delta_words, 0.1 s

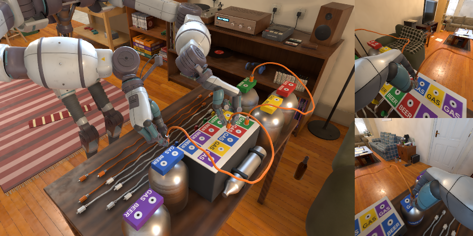R -45 500 525, 51 86 -7, -15 1 -99, 1, tips 21 43 152, 25 73 155, 9 56 78. L 179 546 664, 8 85 -52, -99 -1 -16, 1, tips 21 -43 153, 25 -73 155, 9 -56 78. Base. Camera 781, -1 63 78, 100 1 0

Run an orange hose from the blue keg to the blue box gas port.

R right 0 close 1t503513496i502486495m500501499 L right 0 close 1t503488497i502513496m500499499 B500500500
